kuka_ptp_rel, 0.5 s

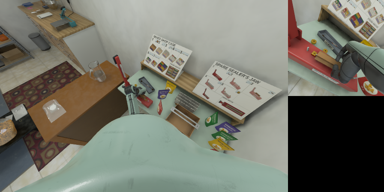R joints -6 8 98 -29 -82 52, 610 -25 826, 2 2 -100, 67 -74 0, 5, tips 23 39 128, 24 72 130, 8 54 75, -14 52 67. Torso joints 680. Camera 97 -8 1644, 51 -6 -86, -12 -99 0

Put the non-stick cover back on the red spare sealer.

PTP_REL {A1 0.49, A2 -0.41, A3 -0.12, A4 0.85, A5 1.13, A6 0.46}
GRIP(0.0)
